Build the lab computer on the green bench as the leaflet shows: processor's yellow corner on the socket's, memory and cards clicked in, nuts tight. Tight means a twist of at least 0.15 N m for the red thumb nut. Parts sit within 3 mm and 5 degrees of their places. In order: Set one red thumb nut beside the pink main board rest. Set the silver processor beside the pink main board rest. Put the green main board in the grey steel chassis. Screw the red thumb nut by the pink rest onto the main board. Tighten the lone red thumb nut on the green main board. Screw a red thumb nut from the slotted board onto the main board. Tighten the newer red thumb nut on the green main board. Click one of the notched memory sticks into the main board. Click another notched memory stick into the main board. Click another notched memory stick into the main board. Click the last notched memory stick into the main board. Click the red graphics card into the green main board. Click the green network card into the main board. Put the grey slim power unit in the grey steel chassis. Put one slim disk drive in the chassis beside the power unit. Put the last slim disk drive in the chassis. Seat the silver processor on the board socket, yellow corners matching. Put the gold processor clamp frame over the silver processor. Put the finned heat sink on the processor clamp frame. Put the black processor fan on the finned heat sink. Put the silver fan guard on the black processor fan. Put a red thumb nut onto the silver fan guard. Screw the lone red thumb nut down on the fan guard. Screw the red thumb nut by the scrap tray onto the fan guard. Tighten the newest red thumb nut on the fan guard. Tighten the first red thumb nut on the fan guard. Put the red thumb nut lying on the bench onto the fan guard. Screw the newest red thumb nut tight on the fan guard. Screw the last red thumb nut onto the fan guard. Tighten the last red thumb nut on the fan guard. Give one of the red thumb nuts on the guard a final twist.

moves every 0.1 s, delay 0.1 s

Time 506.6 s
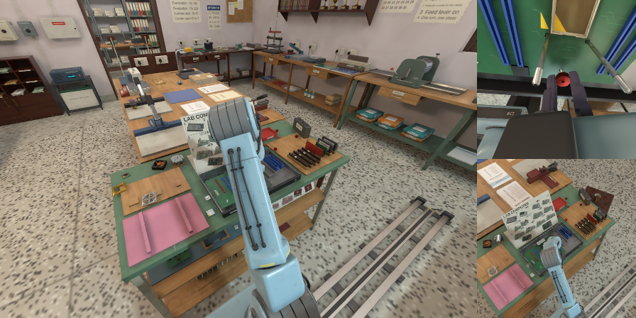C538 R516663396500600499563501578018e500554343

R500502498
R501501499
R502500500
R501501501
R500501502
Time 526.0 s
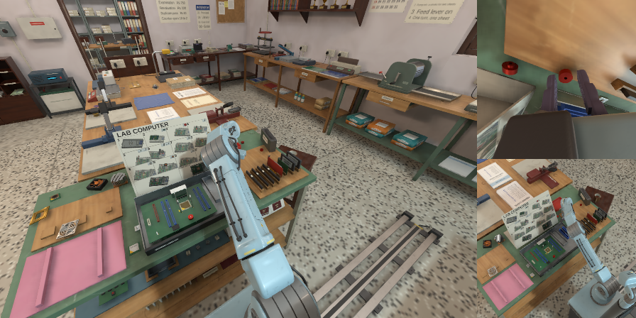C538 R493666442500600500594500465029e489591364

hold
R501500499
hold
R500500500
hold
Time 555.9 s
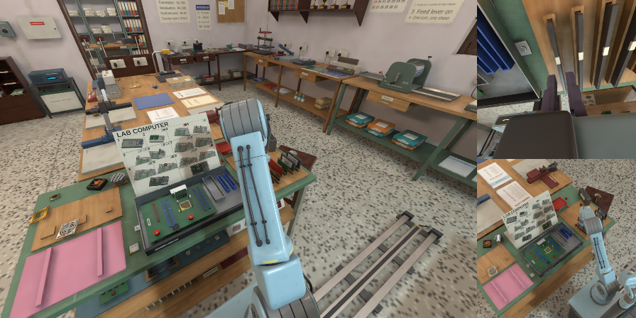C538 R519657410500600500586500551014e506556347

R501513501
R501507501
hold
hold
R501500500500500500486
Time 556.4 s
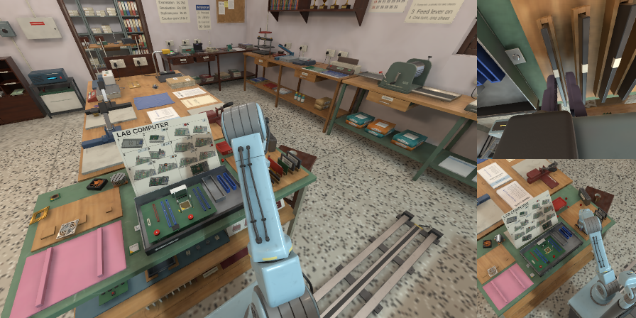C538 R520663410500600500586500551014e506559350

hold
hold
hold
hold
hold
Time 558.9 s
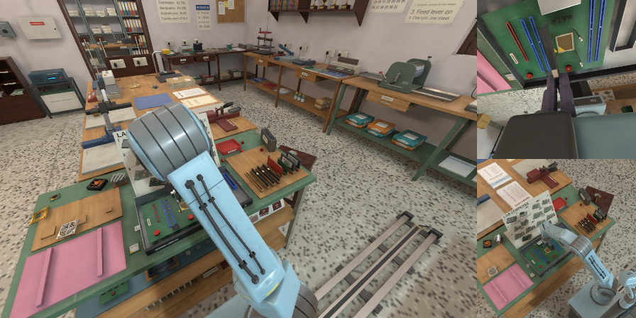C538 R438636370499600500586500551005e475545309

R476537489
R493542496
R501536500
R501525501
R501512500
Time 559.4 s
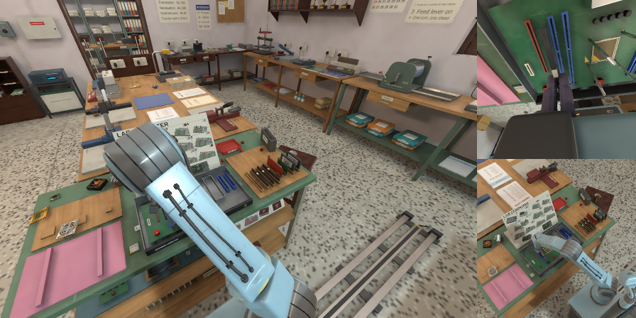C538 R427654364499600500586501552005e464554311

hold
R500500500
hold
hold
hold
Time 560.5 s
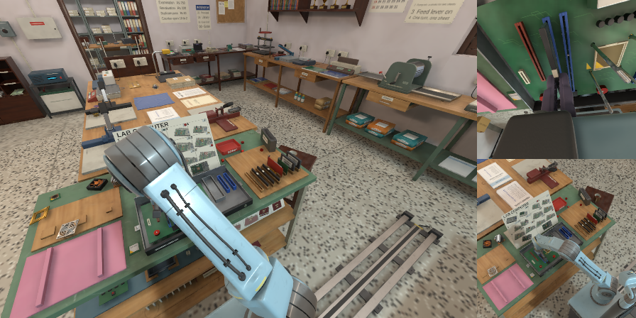C538 R427659364499600500586500551005e462556312

R499505500
R499506500
R500507500
R500508500
R500510500
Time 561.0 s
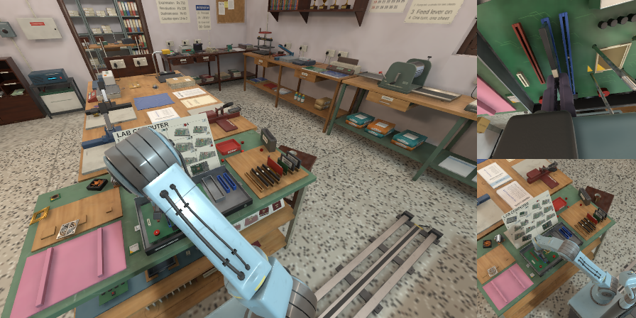C538 R427661365499600501586500551005e461557313

R499511500
R499511500
R500500500
hold
hold
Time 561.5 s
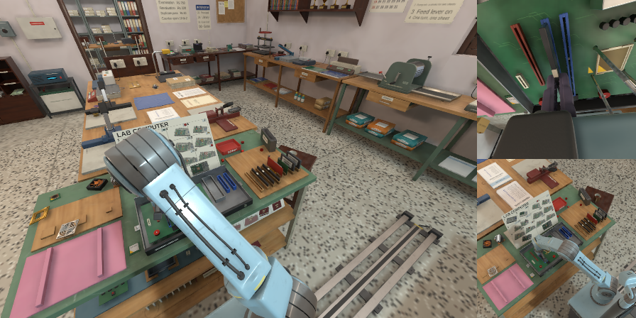C538 R428662364500600500586500552005e461557313

hold
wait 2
R500501500500500500510
R500501500500500500507
R500500500
hold
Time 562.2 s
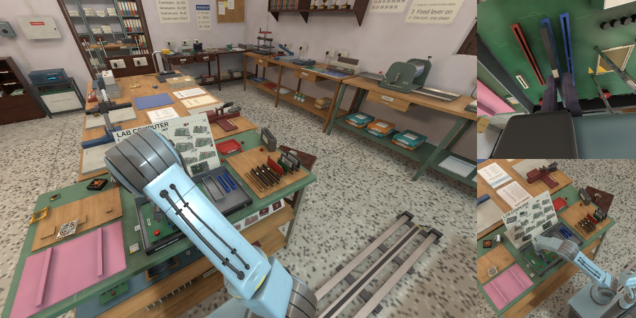C538 R427662364499600500586500552013e461557314

R500499500
R500493500
R499486499
R499488499
hold
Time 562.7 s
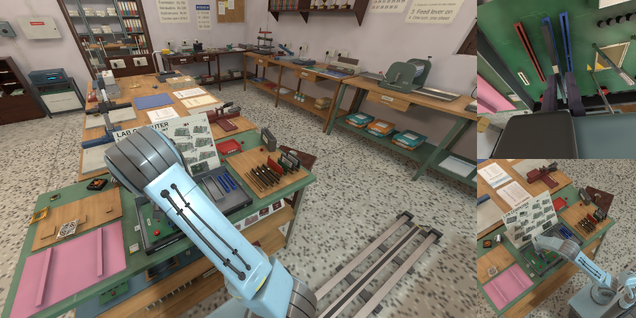C538 R427659364499600500586500551013e462556312

hold
R500500500
R500498500
R500488500
R501475501
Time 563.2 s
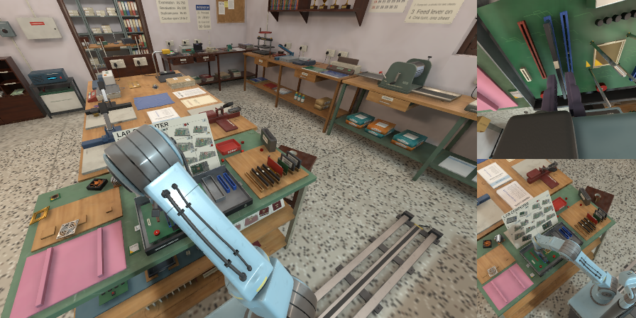C538 R427657364500600500586500552013e463555312

R510464505
R522459511
R539472520
R550491525
R557500529
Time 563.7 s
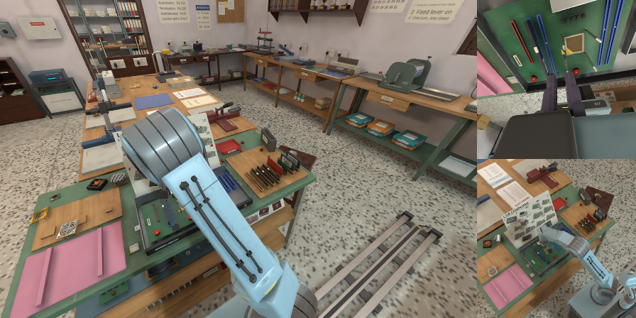C538 R440641371499600501586500552013e473546310

R557500528
R555500528
R557500529e519499518
R557500528
R556501528499501500500
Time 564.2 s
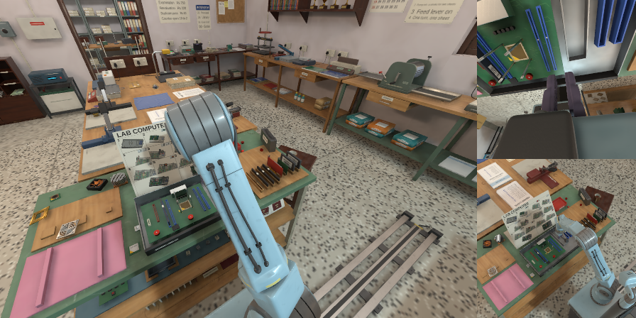C538 R471641386499600500586500552013e486543320

R556500528
R556500528
R556500528
R557500529
R556500529
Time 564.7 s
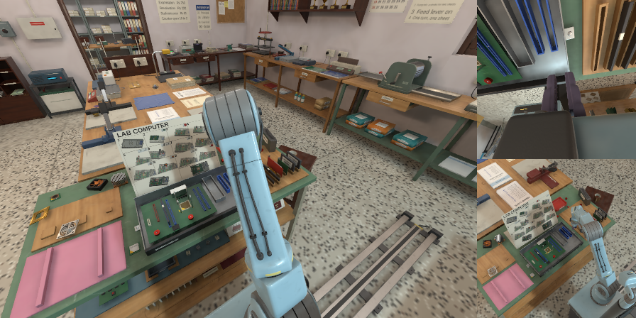C538 R503641402499600499586501551013e499546332

R554502527
R545513522500500499500
R531525515e509518522
R516528508
R505523503
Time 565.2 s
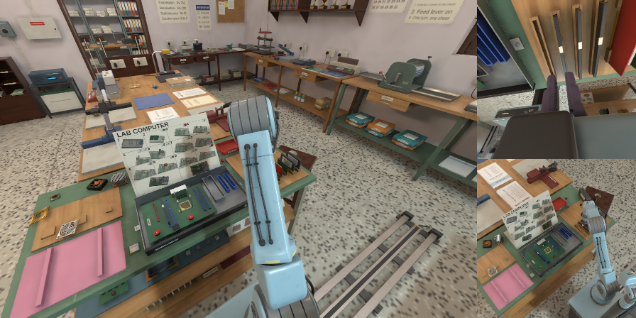C538 R526648413500600499586501551013e511553345

R500513500
R499505500
hold
hold
R500506500
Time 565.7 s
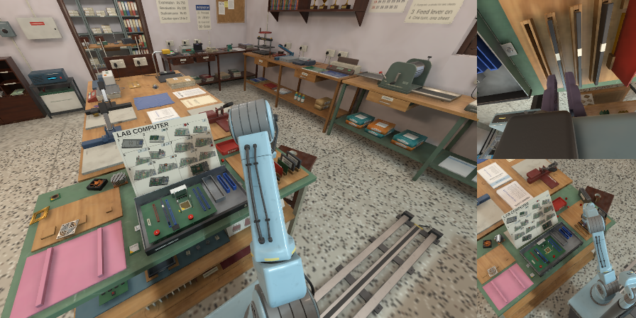C538 R527653414500600500586501551013e511556348

R500513500
R500519501
R500521501501501500500
R500517500
R501510500
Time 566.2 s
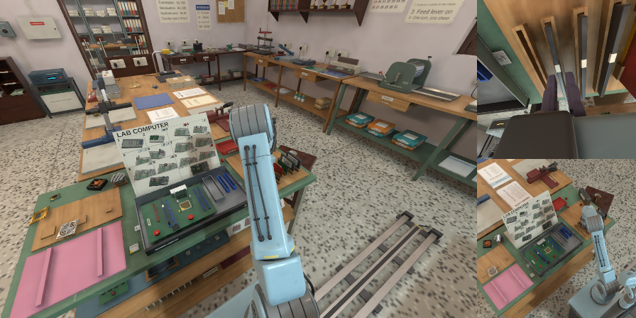C538 R527661414500600500586500550013e511560351

R502504501
R502502501
hold
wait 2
R500499500500500500487
hold
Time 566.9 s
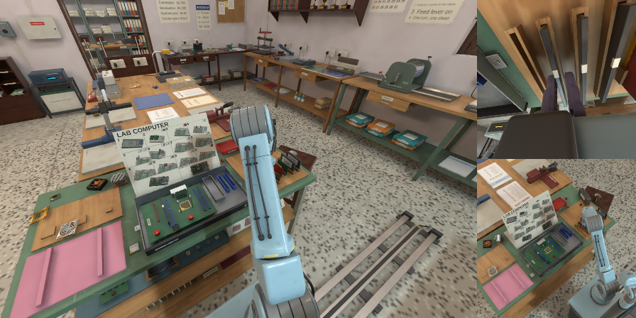C538 R527663414500600501586500550013e511561353

hold
hold
hold
hold
hold
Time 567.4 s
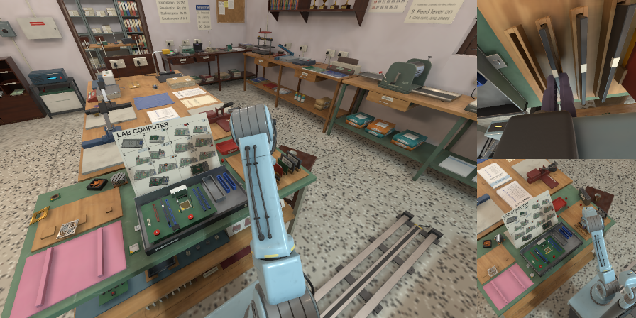C538 R527663414500600501586500550005e511561353

hold
R499487500
R499471500
R499453500
R497445499
R482451491
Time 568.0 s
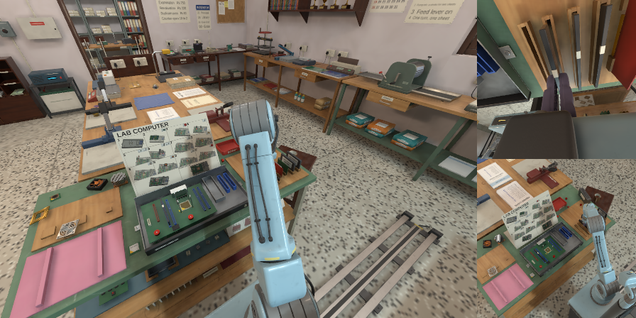C538 R527651414500600501587500550005e511556348

R464466482
R450483476
R446495473e474488475
R443500471e474491476
R442501471e477493477
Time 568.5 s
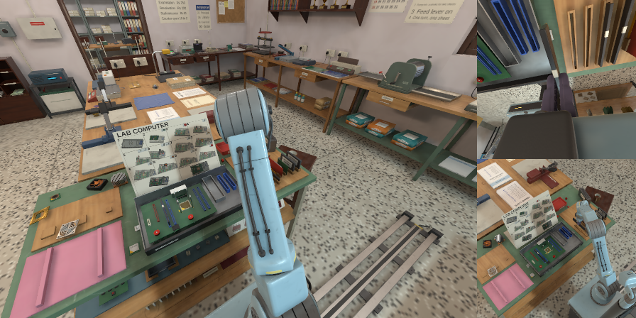C538 R507635404500600501587500550005e503545333

R444500472e478494478
R442500472500499501500e478495479
R443500472
R442500471
R442500471
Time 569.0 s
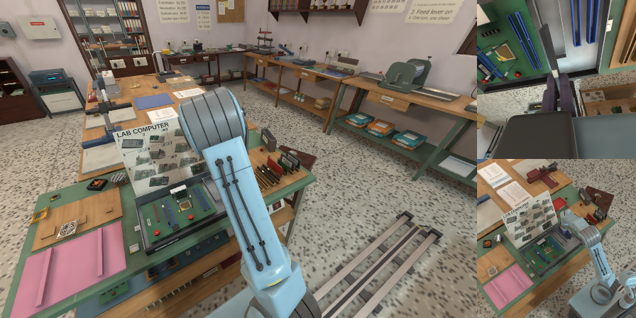C538 R475636389499600500586500551005e490542321

R443500472
R443500472
R444502472
R448512474
R456524479
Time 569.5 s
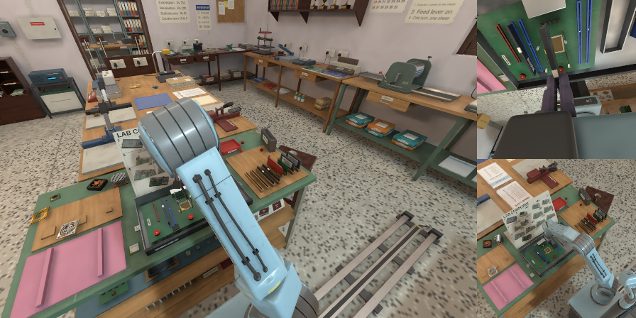C538 R443636373500600500586500551005e478544312

R475537488
R493543496500499500500e480519508
R500537500
R501526500500500500500
R501512500
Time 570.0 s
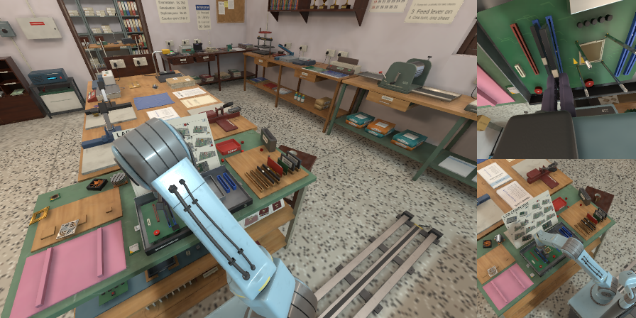C538 R431654367500600500586500552005e466553313

R501504501
hold
hold
hold
R500501500
R501503500
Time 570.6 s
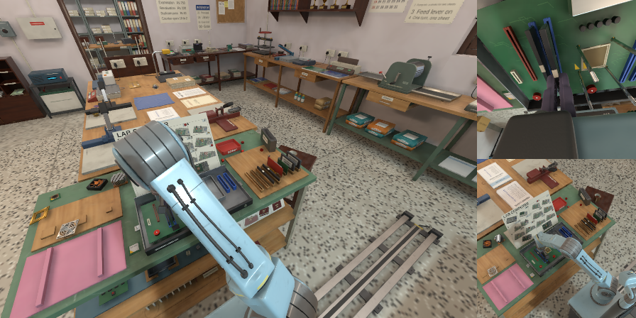C538 R431658367500600500586500551005e465554315

R501504500500501501500
R500505500
R500505500500500500500
R499506499
R500505499
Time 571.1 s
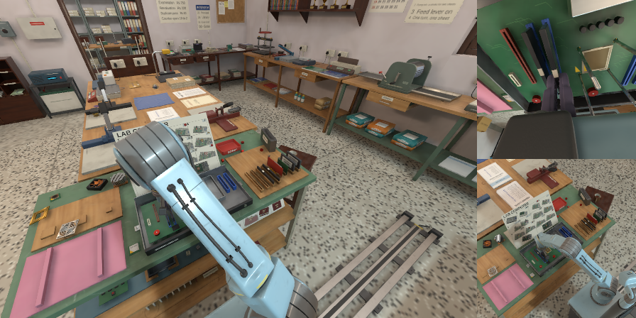C538 R432660367499600500586501551005e465555315

R499506499
R500508500
R500509500
R500510500
R499512499
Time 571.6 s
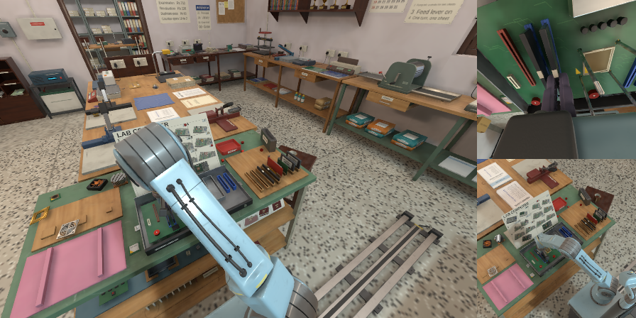C538 R431661367499600500586501551005e464556316

R500512499
R500500500
hold
hold
hold
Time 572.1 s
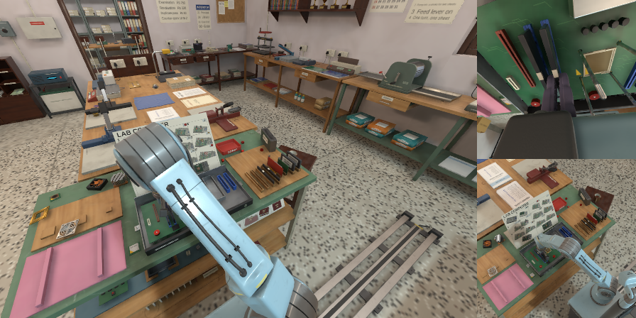C538 R432662367499600500586501551005e464556316

hold
hold
R499500499500500500510
R499500499500500500507
R500500500
hold
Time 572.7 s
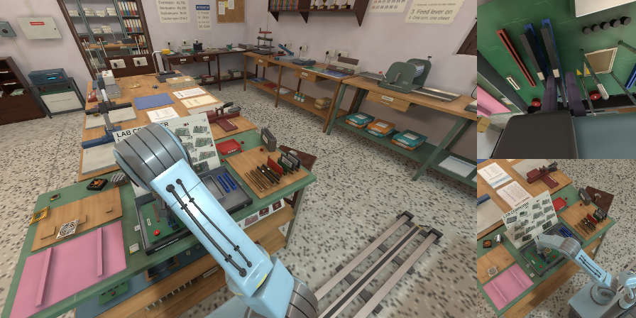C538 R431662367499600500586501551013e464556316

R500497500
R499489500
R499487500
R500493499
hold
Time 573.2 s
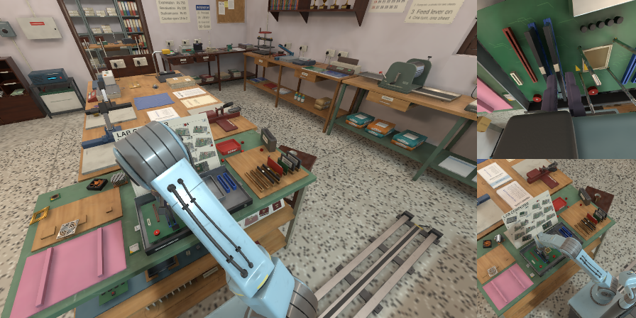C538 R431658367499600500586501551013e465554315

hold
R500486500
R502471501
R512461506
R525461514
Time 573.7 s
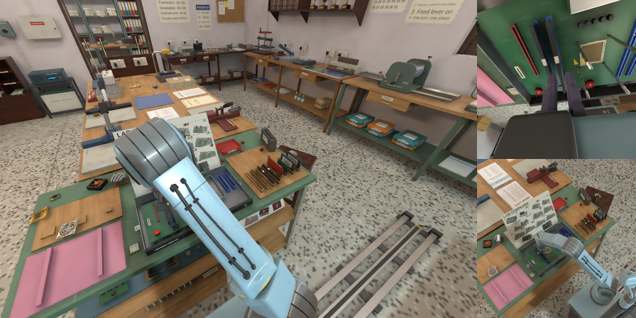C538 R432651367499600500586501551013e468551313

R542475522
R553491527
R556500529
R558501529
R559500529
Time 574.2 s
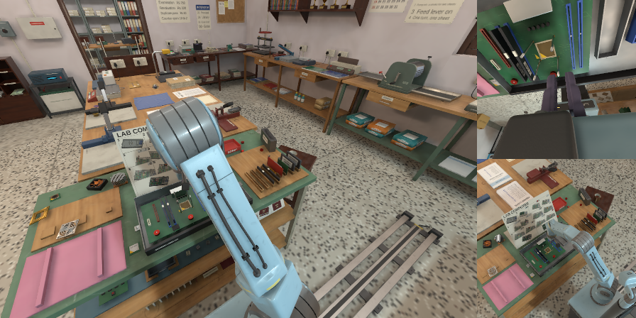C538 R455640379499600500586501551013e482544317

R559500529e520500518
R557500528
R557500529500500499500
R558500529
R558501529
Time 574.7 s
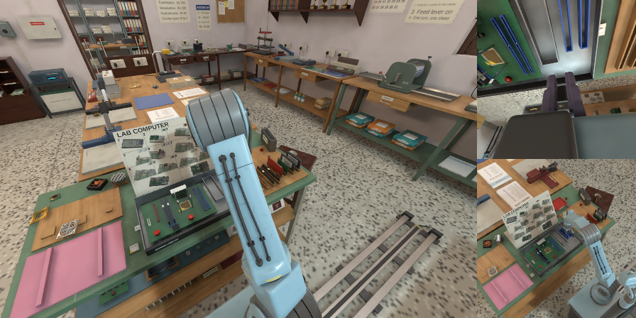C538 R487641395499600500586501551013e494544327

R557500529
R557500529
R558500529
R556503528
R545514523
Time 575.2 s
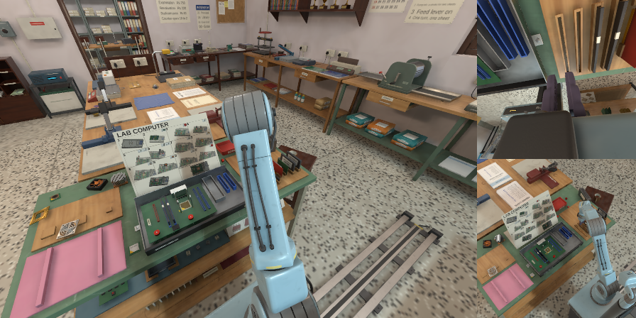C538 R519641411499600500586501551013e509550341

R530525515
R515528508e503517517
R505523502e498512511
R499513500
hold
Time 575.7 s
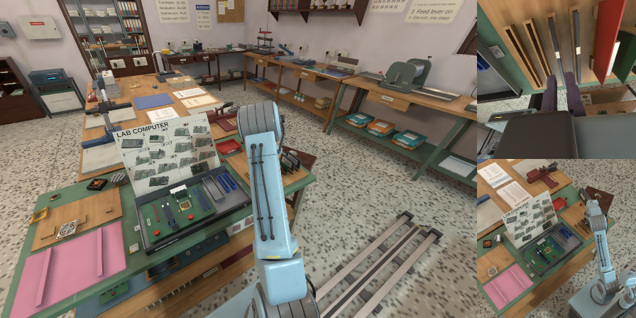C538 R534652418499600500586501551013e516558351

R500500500
hold
R500501500
R500506500
R500513500
R500519500
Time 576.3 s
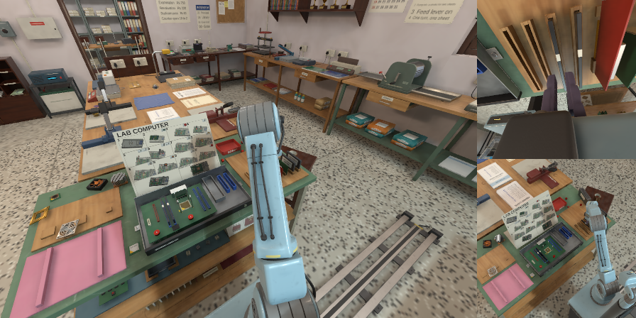C538 R534654418499600500586500551013e516559352

R501521500
R501517501
R501510501
R501505500
R501501500
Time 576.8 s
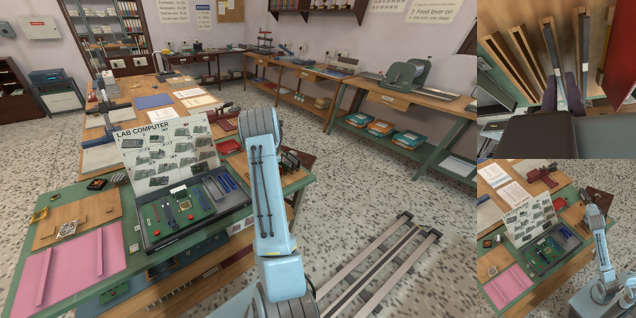C538 R534663418499600500586500551013e516563355

hold
hold
hold
R500500500500500500487
hold
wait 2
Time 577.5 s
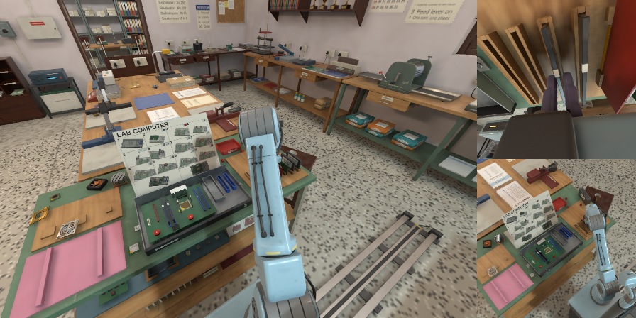C538 R535663418499600500586500551006e516564356

hold
hold
hold
hold
R499487500
R499472500
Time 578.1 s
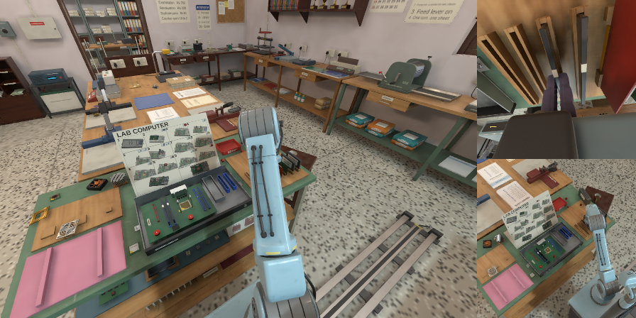C538 R535663419499600501586500551005e516564356

R499456500
R498447499
R486451493
R471463486
R456481480
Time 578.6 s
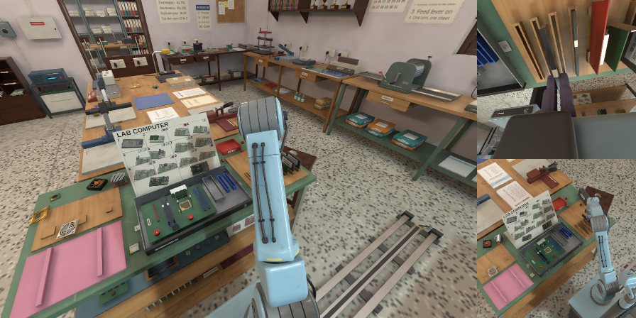C538 R532640417499600501586500551005e515553346

R449494476
R446499475
R446500474e474491479
R446500474499500500500
R446500475
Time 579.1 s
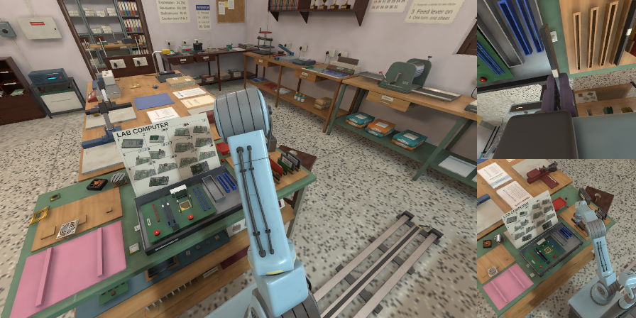C538 R504635404500600500586500551005e502545333

R446500475
R446500474
R446500474
R446502475
R453514478
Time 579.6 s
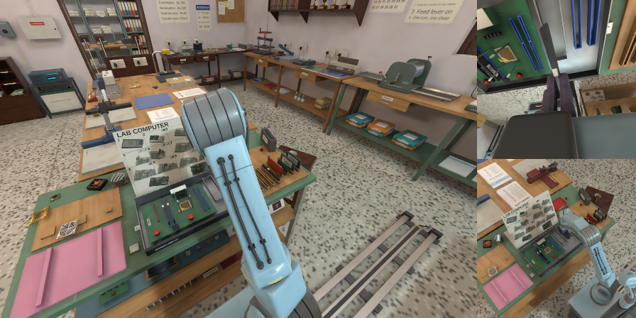C538 R474635390500600500586500551005e491543322

R463528482
R480538491
R494542497e482517513
R501535500
R501524500
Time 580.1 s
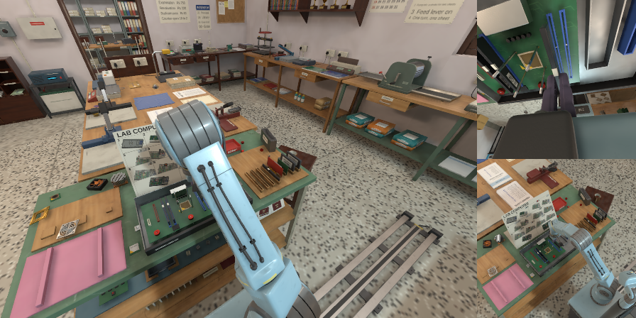C538 R458651383500600499586501551005e479549323

R501511501
R500504500
hold
hold
hold
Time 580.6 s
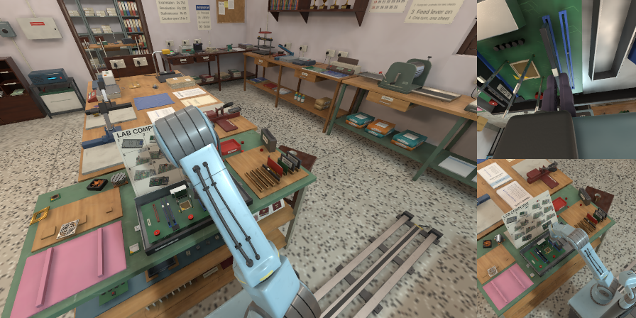C538 R458658383500600499586501551005e477552326

R500501501
R500502502
R500504501
R500505500
R500505500
R500505500
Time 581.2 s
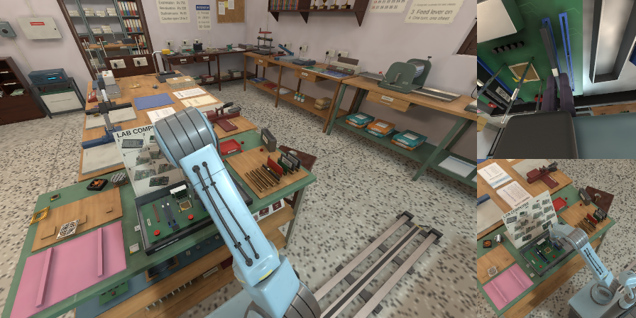C538 R458660383500600499586501551005e477553327

R500506500
R500507500
R500509500
R500510500
R500512500
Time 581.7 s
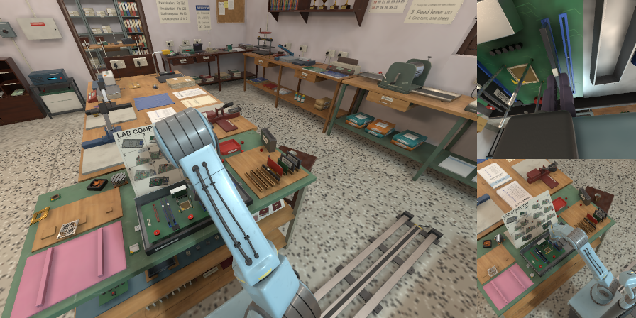C538 R458661383499600500586501551005e476554328

R500511500
R500500500
hold
hold
hold
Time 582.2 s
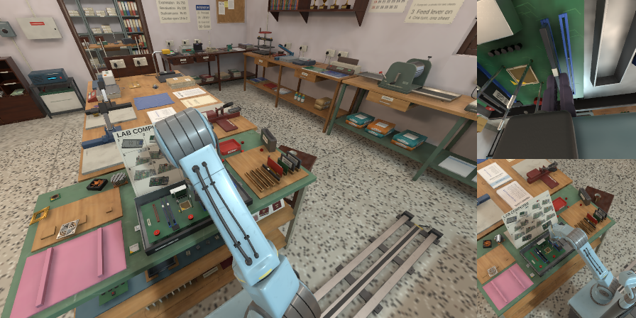C538 R458661383499600500586501551005e477554328

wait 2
R500501500500500500510
R499501500500500500507
hold
R500500500
R501498500
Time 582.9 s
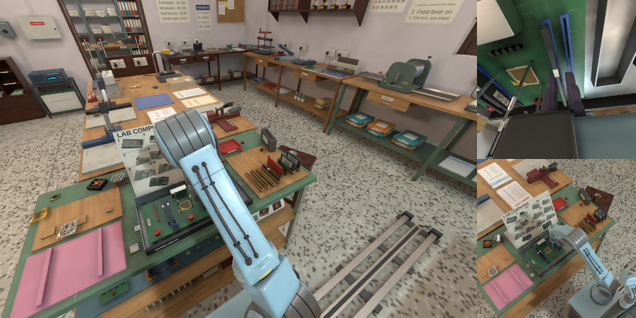C538 R458662383500600499586501551013e476554328

R500492500
R499487499
R499490499
hold
hold
